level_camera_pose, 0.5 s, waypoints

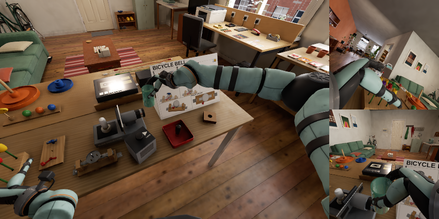R -64 351 439, -66 73 -18, -27 -1 96, 47, tips 13 10 105, 18 69 105, 3 70 105. L -435 381 131, -60 8 80, 78 29 55, 81, tips 13 10 103, 18 -89 104, 3 -89 105. Base. Head -6 38. Camera 591, 1 72 69, 100 -1 0
R484588360434573482473499596047t500500500i500500500m500500500 L391595283440508580578529555081t500500500i500500500m500500500 B500500500 E500500

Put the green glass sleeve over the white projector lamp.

R449587356434573482473499596033t501517498i500489499m500494499 L391596283440508580578529555081
